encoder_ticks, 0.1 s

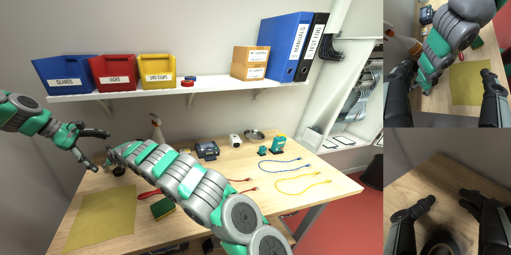R joints -20 20 -15 13 15 5 83, 759 382 31, 59 49 -64, 71 -69 13, 45, tips 0 -32 145, 12 30 147, -12 31 147. L joints 11 2 18 21 2 28 -21, 524 285 283, 27 -55 -79, -95 -4 -30, 126, tips 0 75 145, 12 -74 147, -12 -74 147. Camera 40 -9 637, 87 -9 -49, -10 -99 0
1816,2272,1873,2195,2216,2110,2990,45,0,-32,145,12,30,147,-12,31,147,2174,2070,2252,2284,2070,2363,1813,126,0,75,145,12,-74,147,-12,-74,147

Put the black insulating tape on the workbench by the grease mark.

1817,2260,1867,2207,2287,2104,2937,59,0,-41,145,12,40,147,-12,40,147,2174,2070,2252,2284,2070,2363,1813,126,0,75,145,12,-74,147,-12,-74,147
